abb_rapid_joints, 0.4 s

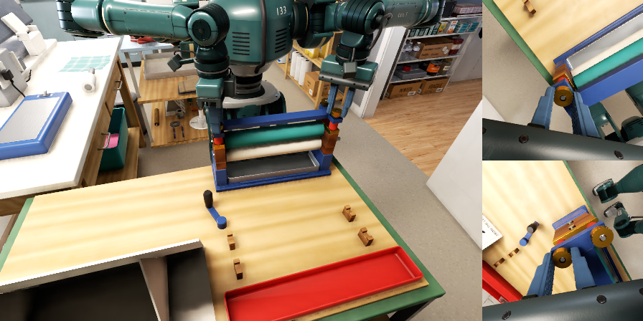R joints 116 47 -105 107 -72 89 169, 430 -197 219, 0 0 -100, -93 36 0, 25. L joints 105 31 -91 99 103 -95 -159, 444 104 220, 0 1 -100, -74 -67 -1, 24. Torso joints 406. Base. Camera 934 -265 548, -73 18 -66, 25 97 -1
T_ROB_R: MoveAbsJ [115.8,47.1,-104.8,107.5,-72.1,89.0,168.9], vmax, fine, tool0;
T_ROB_R: g_MoveTo 24.9;
T_ROB_L: MoveAbsJ [104.8,31.1,-91.4,99.2,103.5,-94.7,-159.4], vmax, fine, tool0;
T_ROB_L: g_MoveTo 24.4;
Set_torso [406.1];
Set_base [0.0,0.0,0.0];

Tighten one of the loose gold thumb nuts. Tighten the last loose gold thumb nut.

T_ROB_R: MoveAbsJ [114.7,47.1,-103.3,107.3,-72.3,89.9,154.7], vmax, fine, tool0;
T_ROB_R: g_MoveTo 39.9;
T_ROB_L: MoveAbsJ [105.9,30.9,-92.6,99.4,104.0,-93.2,-145.4], vmax, fine, tool0;
T_ROB_L: g_MoveTo 39.4;
